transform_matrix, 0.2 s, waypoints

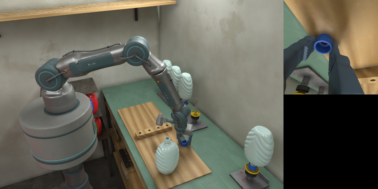R 615 -200 27, 18 22 -96, -76 65 0, 34. Base. Camera 103 -1009 867, 29 82 -49, 93 -36 -5
matrix: -0.621 -0.763 0.181 0.615 -0.731 0.647 0.218 -0.200 -0.283 0.003 -0.959 0.027; gripper: 0.034
base: 0.000 0.000 0.000

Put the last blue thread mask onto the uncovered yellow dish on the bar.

matrix: -0.620 -0.763 0.182 0.616 -0.732 0.646 0.217 -0.199 -0.283 0.002 -0.959 0.048; gripper: 0.025
